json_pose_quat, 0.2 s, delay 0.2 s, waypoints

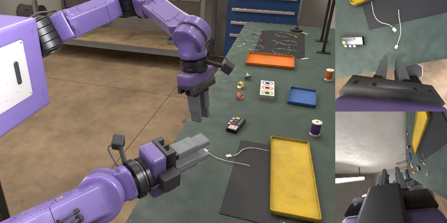R 607 -17 1003, 61 79 9, -5 15 -99, 23. L 549 219 945, 16 -3 -99, -37 -93 -3, 23. Camera 731 -574 1381, -29 84 -47, 95 32 0
{"right": {"position": [0.607, -0.017, 1.003], "rotation": [0.713, -0.623, 0.260, -0.192], "gripper": 0.023}, "left": {"position": [0.549, 0.219, 0.945], "rotation": [0.000, 0.978, -0.191, 0.080], "gripper": 0.023}}

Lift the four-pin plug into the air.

{"right": {"position": [0.635, 0.026, 0.991], "rotation": [0.661, -0.630, 0.192, -0.359]}, "left": {"position": [0.560, 0.204, 0.894], "rotation": [0.000, 0.974, -0.226, 0.008]}}
